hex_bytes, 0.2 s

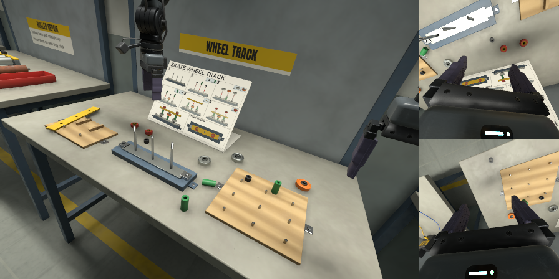R 310 163 223, 6 100 -1, -82 5 57, 94. L -171 207 646, 0 100 0, -52 0 86, 94. Base. Camera 1255, 7 49 87, 99 -14 0

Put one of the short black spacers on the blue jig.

8C48468B27BF8187FE000800800800800800800000800800800
